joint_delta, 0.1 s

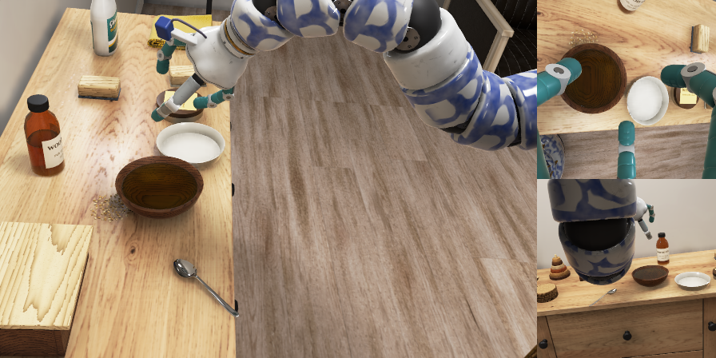R joints -48 1 -2 33 -23 -34 100, 598 161 237, 60 16 -78, 39 -91 12, 76, tips 0 -53 146, 37 21 144, -37 21 144. Torso joints 822. Camera 56 654 688, 44 -63 -64, -75 -65 13

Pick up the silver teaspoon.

R516503507502574480400479t500510498i489494488m511494488
